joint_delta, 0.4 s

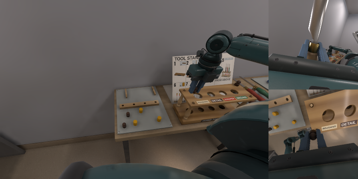R joints 53 97 -49 119 96 -91 40, 327 -435 190, 1 1 -100, -29 -96 -1, 20. L joints 25 39 46 118 125 -76 -18, 335 342 506, 46 -83 32, -88 -48 1, 26. Torso joints 390. Base. Head -25 42. Camera 105 -35 524, 67 -31 -67, -42 -91 0

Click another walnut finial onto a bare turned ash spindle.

R520612407397537566294480 L499499500501500501499474 T501 B500500500
